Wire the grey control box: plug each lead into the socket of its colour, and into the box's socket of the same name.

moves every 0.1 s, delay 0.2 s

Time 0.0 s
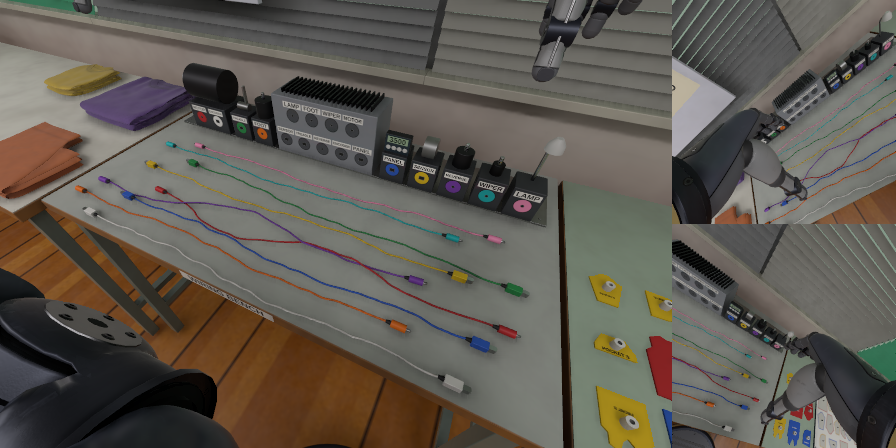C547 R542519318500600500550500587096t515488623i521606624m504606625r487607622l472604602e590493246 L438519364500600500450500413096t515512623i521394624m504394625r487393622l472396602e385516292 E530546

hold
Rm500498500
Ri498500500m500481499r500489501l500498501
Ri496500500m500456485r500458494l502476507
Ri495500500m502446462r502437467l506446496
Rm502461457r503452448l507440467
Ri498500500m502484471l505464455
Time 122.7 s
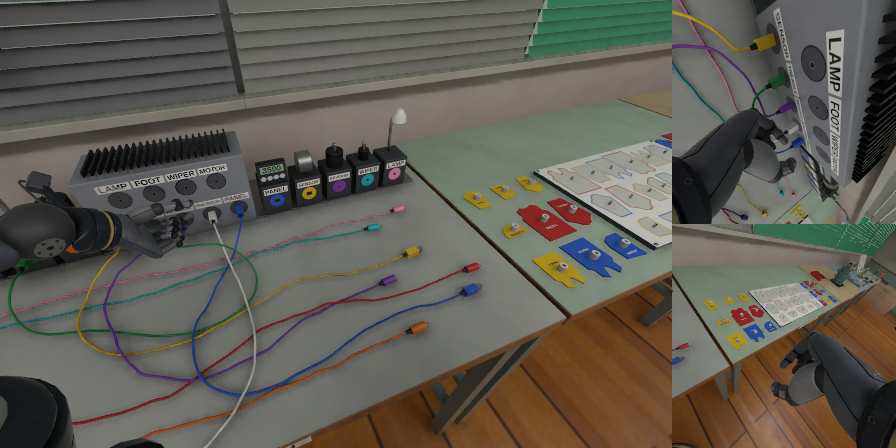C543 R621552286480597516565500576013t515527625i515567626m507543574r490540566l478539560e634552196 L430594363569509572532407481013t515473624i515434626m506456574r490460566l479461559e366543257 E520543

L552492511506509511500
L554494509505509511500
L554495507505509511500
L554497505505509511500
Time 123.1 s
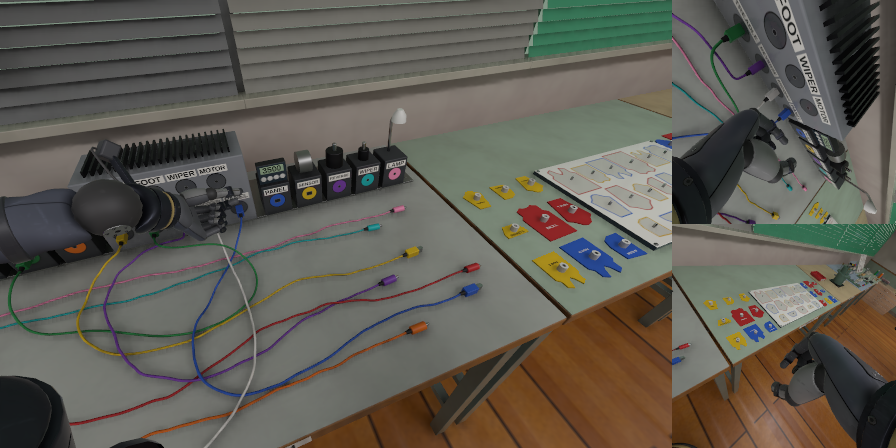C543 R621552286480597516565500576013t515527625i515567626m507543574r490540566l478539560e634552196 L456590369577518562546417467013t515473624i515434626m506456574r490460566l479461559e370553281 E520543

L555498502505508511500
L555500500505508511500e535517551
L555502498505508511500e538513548
L554503496505508511500
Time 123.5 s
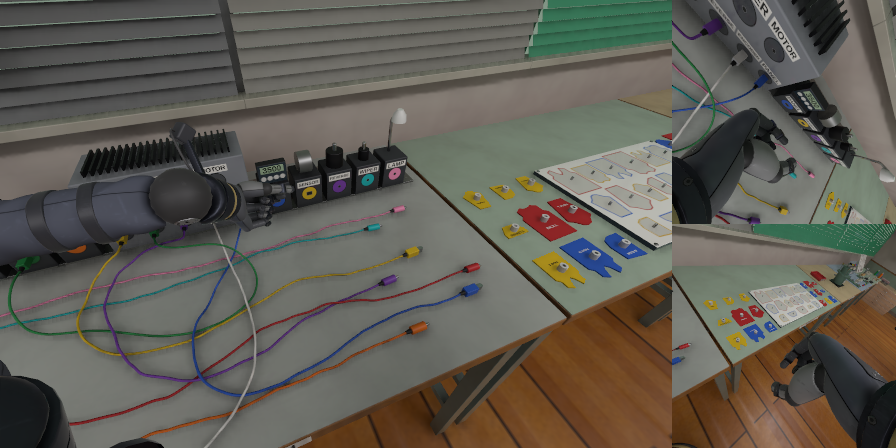C543 R621552286480597516565500576013t515527625i515567626m507543574r490540566l478539560e634552196 L477590370580525554553427456013t515473624i515434626m506456574r490460566l479461559e378560298 E520543

L554504493505509511500
L554506491505509511500
L553507489505508511500
L552508486505508512500e551505529
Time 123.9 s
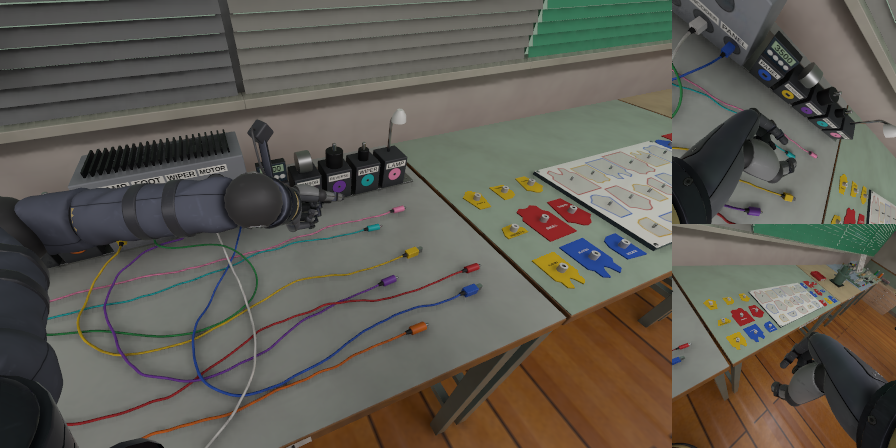C543 R621552286480597516565500576013t515527625i515567626m507543574r490540566l478539560e634552196 L503592367582536545558442442013t515473624i515434626m506456574r490460566l479461559e401567321 E520543

L551509484505509512500e553500525
L551510482505509512500
L550512479505509512500
L548513477505510512500
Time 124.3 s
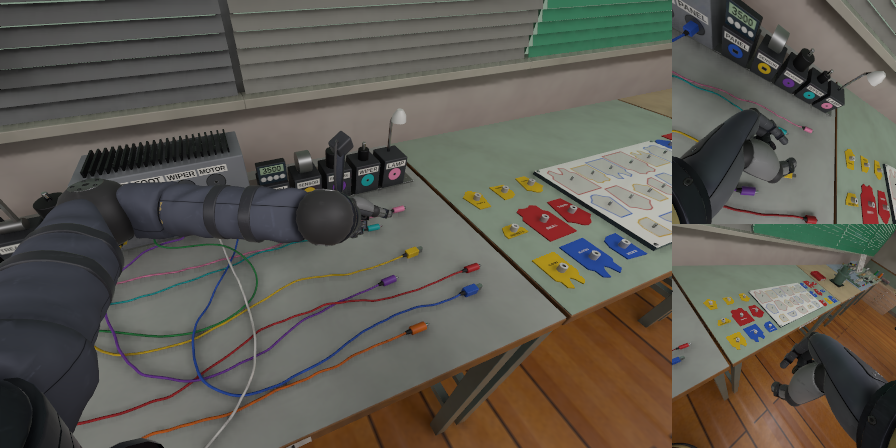C543 R621552286480597516565500576013t515527625i515567626m507543574r490540566l478539560e634552196 L523596361580546539559455432013t515473624i515434626m506456574r490460566l479461559e419568330 E520543

L546515475505510513500
L544515474506510513500
L541515473506511514500
L537516473506511514500e547491498
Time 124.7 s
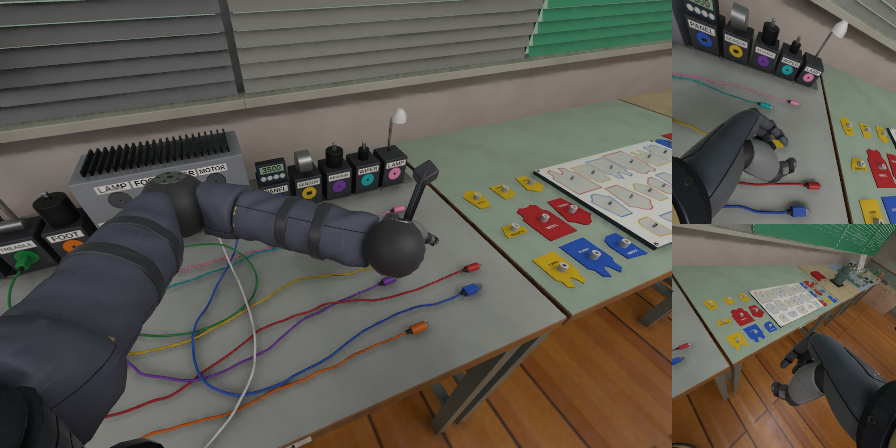C543 R621552286480597516565500576013t515527625i515567626m507543574r490540566l478539560e634552196 L546603349574560531554475420013t515473624i515434626m506456574r490460566l479461559e448569335 E520543

L531515475506511514500e542483497
L524513479506511514500e536485495
L517512484505510513500e527489495
L511510490504508510500e517496496
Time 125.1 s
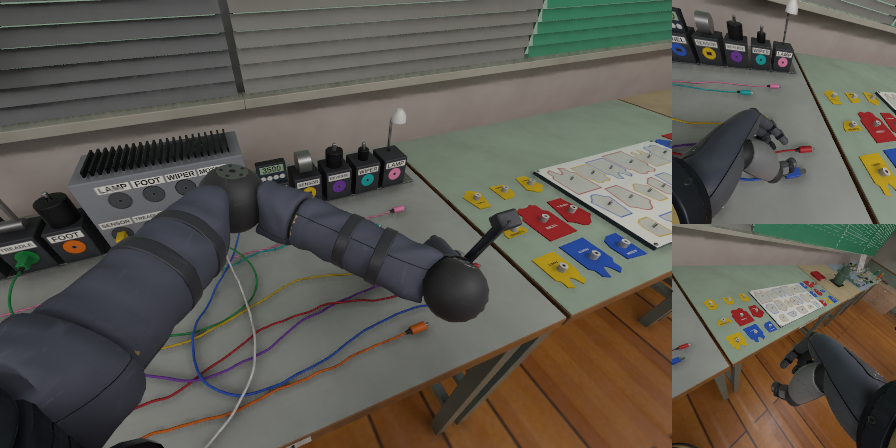C543 R621552286480597516565500576013t515527625i515567626m507543574r490540566l478539560e634552196 L558609339566571526545491411013t515473624i515434626m506456574r490460566l479461559e463566334 E520543

L505507495e507501498
L501504498e502503499
L499502500e500500500
hold
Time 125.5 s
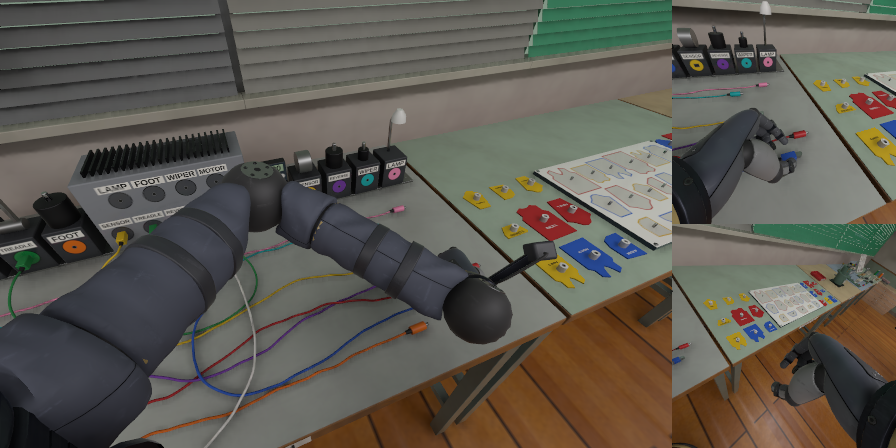C543 R621552286480597516564500576013t515527625i515567626m507543574r490540566l478539560e634552196 L562614335559577524537500407013t515473624i515434626m506456574r490460566l479461559e472564332 E520543

hold
hold
hold
L499507501
L499513501
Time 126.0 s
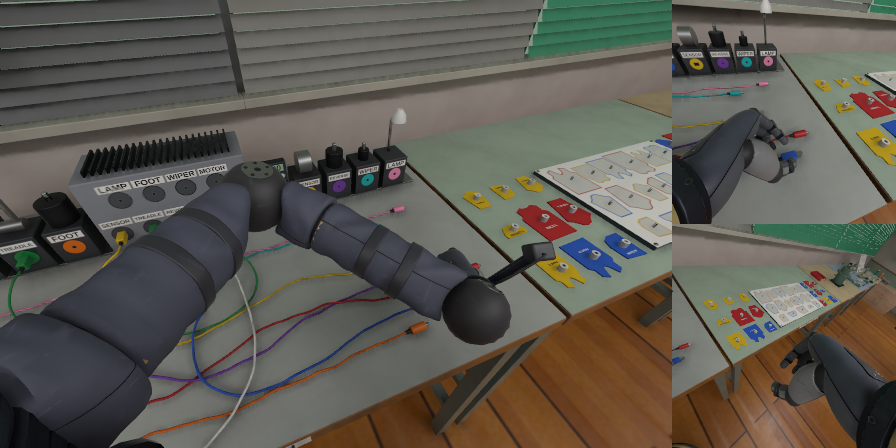C543 R621552286480597516564501576013t515527625i515567626m507543574r490540566l478539560e634552196 L562614335560577524537500407013t515473624i515434626m506456574r490460566l479461559e472563333 E520543

L499515501
L500513500
L500510499
L500507499
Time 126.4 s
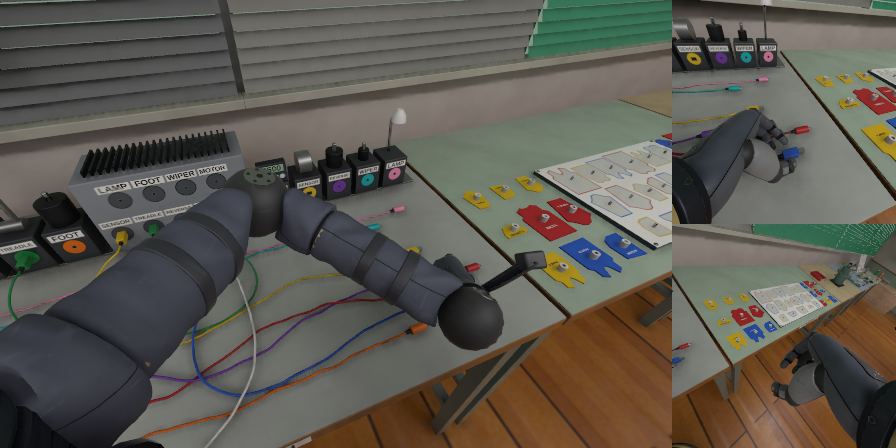C543 R621552286480597516564501576013t515527625i515567626m507543574r490540566l478539560e634552196 L561619336560577524537500407013t515473624i515434626m506456574r490460566l479461559e472566332 E520543

L500504500
hold
hold
Lt499497500i500505500
Lt499496500
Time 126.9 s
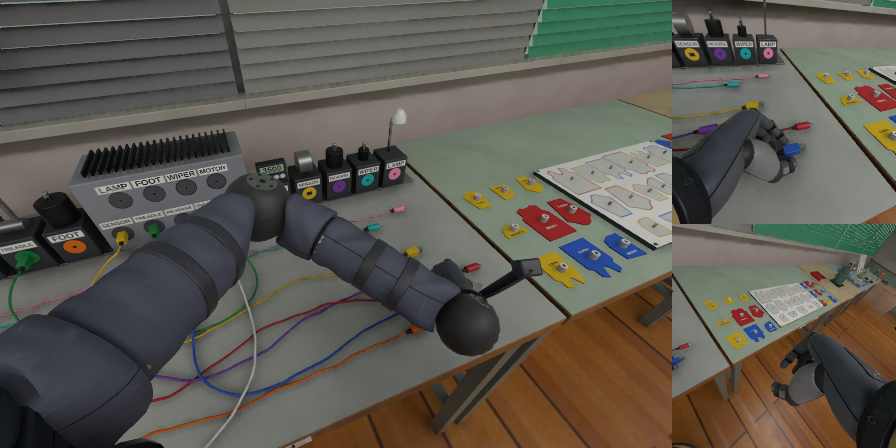C543 R621552286480597516564500576013t515527625i515567626m507543574r490540566l478539560e634552196 L562621335560576524537500407013t516473624i515434626m506456574r490460566l479461559e472568332 E520543

Li500506500
Lt499496500i500507500
Lt499496500i500507500
Lt500496500i501508499
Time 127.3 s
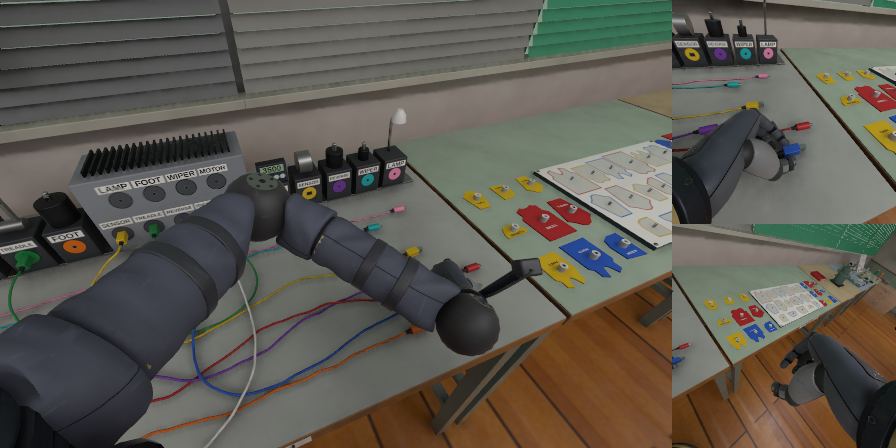C543 R621552286480597516564500576013t515527625i515567626m507543574r490540566l478539560e634552196 L562621336560576524537500407008t516470624i516438626m506456574r490460566l479461559e472568332 E520543

Lt500499500i501505499
L500502500t500494498i501509497m500500499r500500499l500500499
Lt500488496i502514495m500500497r500500497l500500498
Lt501485495i503516494l501500497
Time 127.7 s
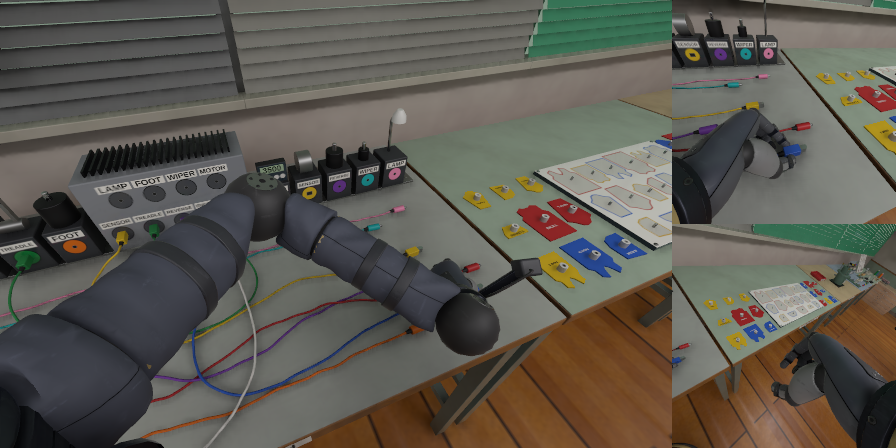C543 R621552286480597516564500576013t515527625i515567626m507543574r490540566l478539560e634552196 L562621336560576524537500407004t516468625i516442626m506456574r490460566l479461559e472568332 E520543

Lm500500497r500500497
Li502516494m500500497r500500497l501499497
Lt500486496m500500497r500500497
hold
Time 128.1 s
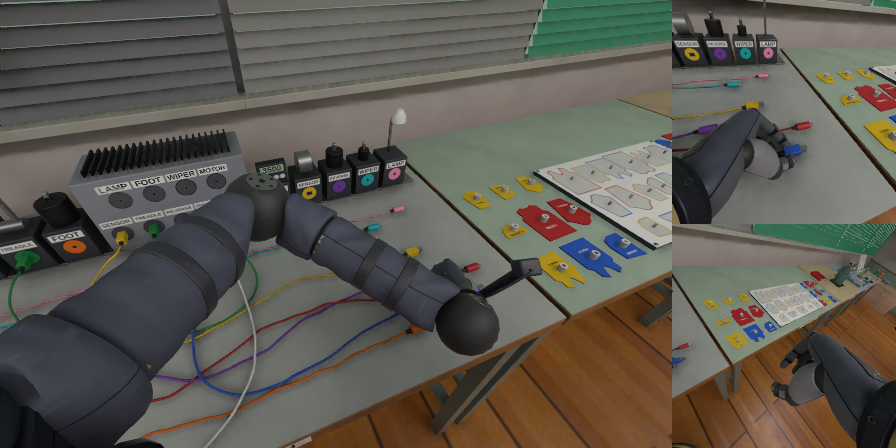C543 R621552286480597516564500576013t515527625i515567626m507543574r490540566l478539560e634552196 L562621336560577524537500407003t516467624i517443626m506456570r490460563l479461556e472568332 E520543

Lm500500497r500500497l500500498
L499501500
L499497501499498498500
L498492503497495494500m500500497r500499498l500499499
L497489505495492490500t501487496i502513495l500499499
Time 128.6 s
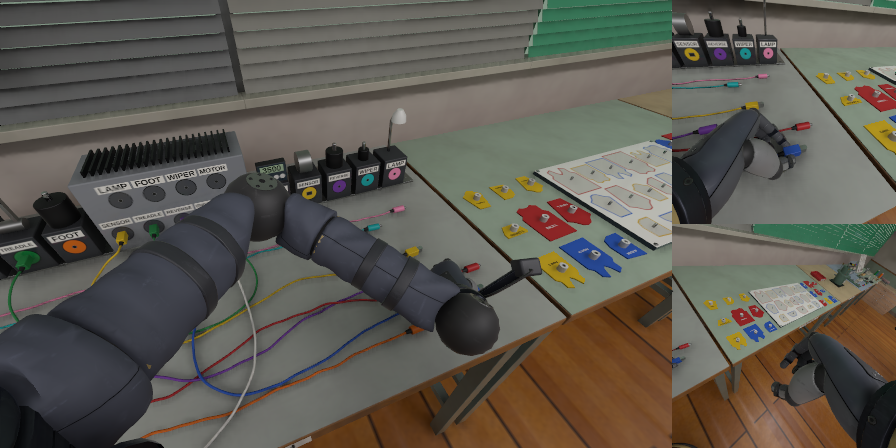C543 R621552286480597516564500576013t515527625i515567626m507543574r490540566l478539560e634552196 L561621336560576524537500407003t516468624i516443626m506456566r490460559l479460553e472568332 E520543

L495490506494490488500t501491497i502509497m500499498l500499499
L492491508494489487500t500492498i501507498r499498500
L490491510494489486500m500500501
L488491512494489486500t501492498l500500501
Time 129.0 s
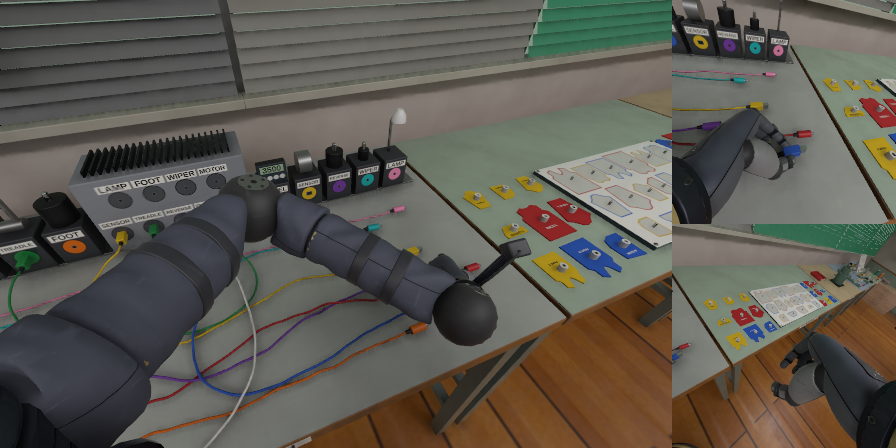C543 R621552286480597516564500576013t515527625i515567626m507543574r490540566l478539560e634552196 L560617337567570526546489412004t515468624i516443626m507456564r490459557l479459552e469569333 E520543

L486492512493489486500
L483492513493489486500
L480492513494489486500
L477493514494489486500
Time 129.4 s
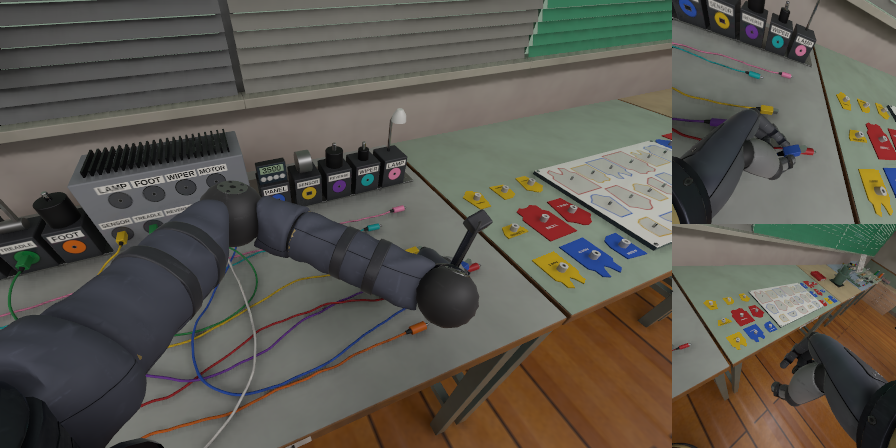C543 R621552286480597516564501576013t515527625i515567626m507543574r490540566l478539560e634552196 L556613342575558532556470423004t515468624i516442626m507456564r490458557l478459552e461572334 E520543

L474494514494489486500
L471494514493489486500
L469494514493489486500
L466496514494489486500
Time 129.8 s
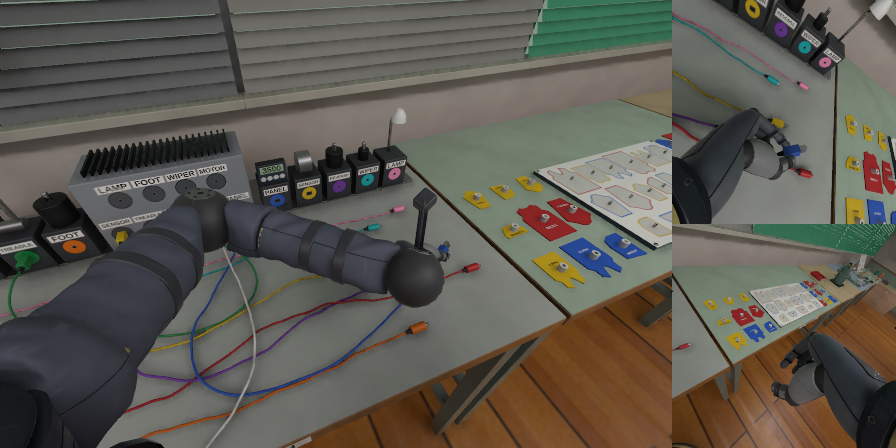C543 R621552286480597516564501576013t515527625i515567626m507543574r490540566l478539560e634552196 L545609350580543541559448438004t515468624i516442626m507456564r490458557l478459552e445577334 E520543

L464496514494489486500
L461497514494490487500
L460498513494490487500
L458498513493489486500
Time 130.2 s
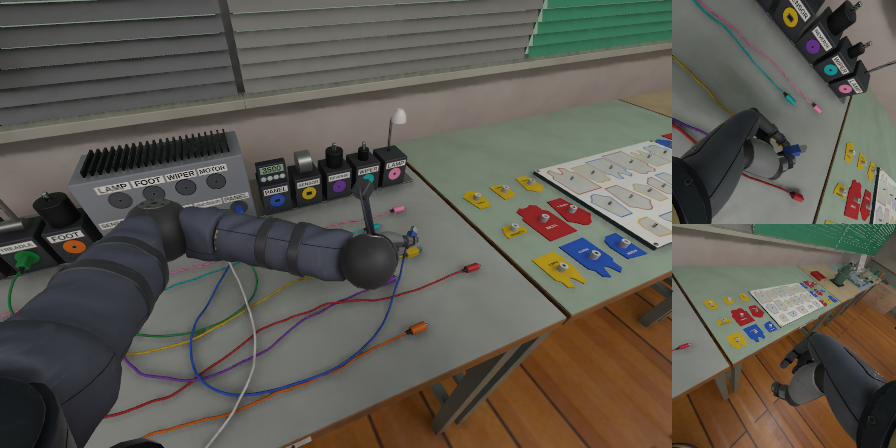C543 R621552286480597516564501576013t515527625i515567626m507543574r490540566l478539560e634552196 L532607355581532549556433452004t515468624i516442626m507456564r490458557l478459552e432579331 E520543

L457499513493489486500
L456500513494489486500
L455501512494489486500
L456502512493489486500e459489475
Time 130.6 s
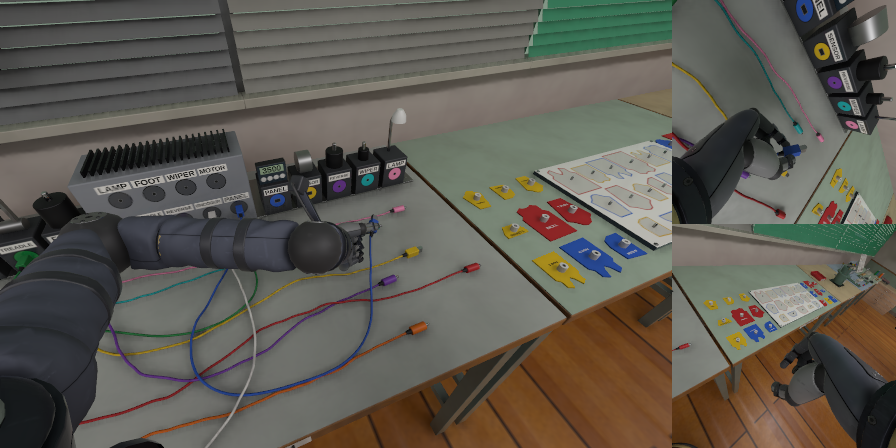C543 R621552286480597516564501576013t515527625i515567626m507543574r490540566l478539560e634552196 L514606361578522559547418468004t515468624i516442626m507456564r490458558l478459552e412580324 E520543

L456503512493489487500e462486474
L458504512494489487500e467487474
L460506512494489486500
L463507513494489486500
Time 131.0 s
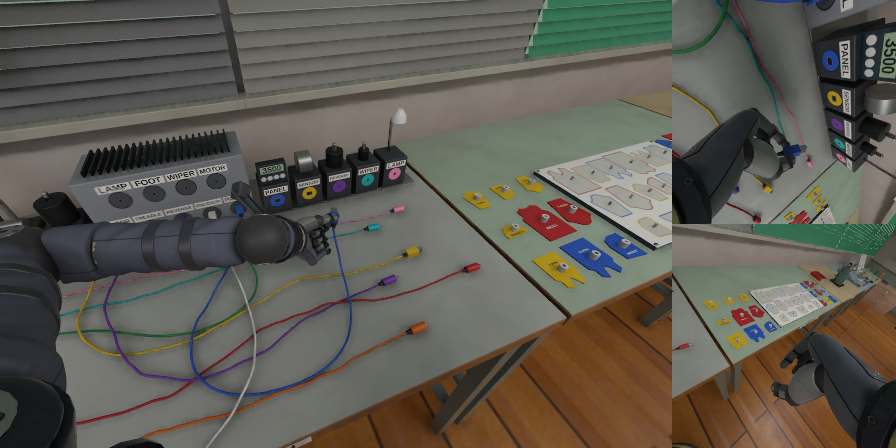C543 R621552286480597516564501576013t515527625i515567626m507543574r490540566l478539560e634552196 L494606367570513570533407483004t515468624i516442626m507456564r490458558l478459552e395576313 E520543

L465508513493489486500
L470509514493489486500
L475509514494490487500
L481510514495492490500
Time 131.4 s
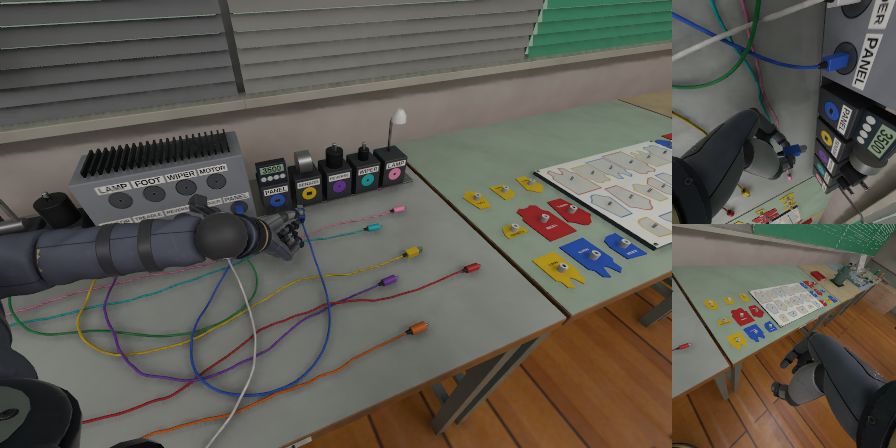C543 R621552286480597516564501576013t515527625i515567626m507543574r490540566l478539560e634552196 L476610374558506581512401499004t515468624i516442626m507456564r490458558l478459552e382570301 E520543

L487511514497495494500
L493507510499497497500
L497502506
L499499503
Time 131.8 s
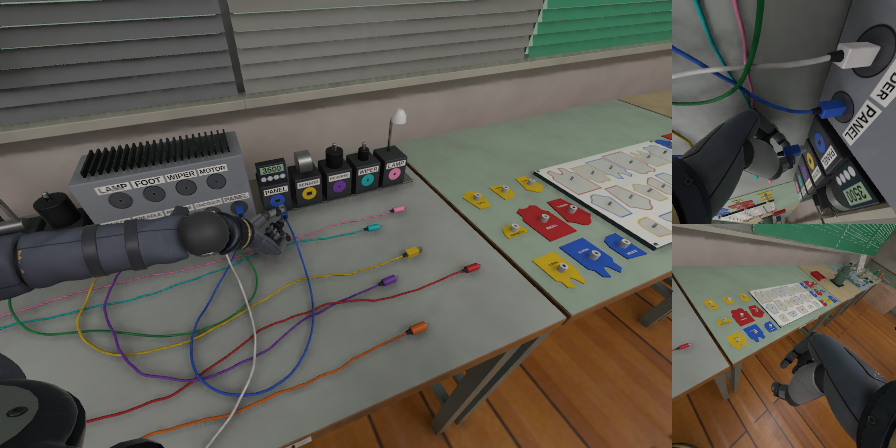C543 R621552286480597516564500576013t515527625i515567626m507543574r490540566l478539560e634552196 L468614380550504587499400505004t515468624i516442626m507456564r490458558l478459552e381570300 E520543

L500499502
hold
hold
hold
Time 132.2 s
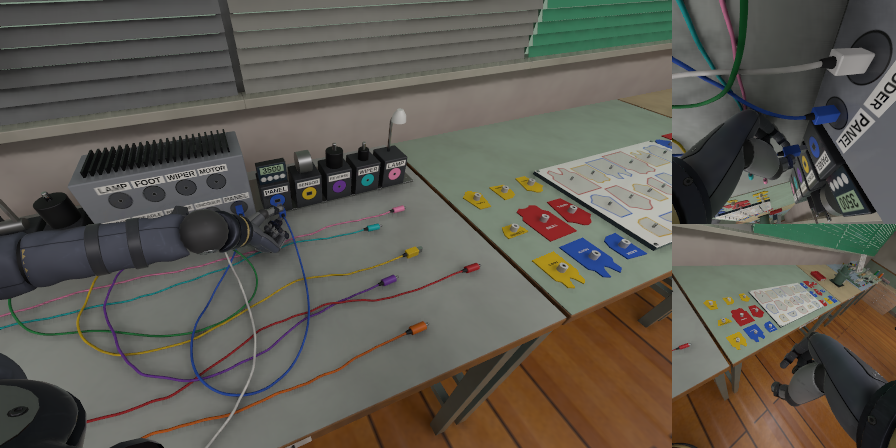C543 R621552286480597516564500576013t515527625i515567626m507543574r490540566l478539560e634552196 L467614382549504587498400505004t515468624i516442626m507456564r490458558l478459552e381570300 E520543

L499500503500500501500
L498499506500499502500
L497499507
L498499506
L498500505
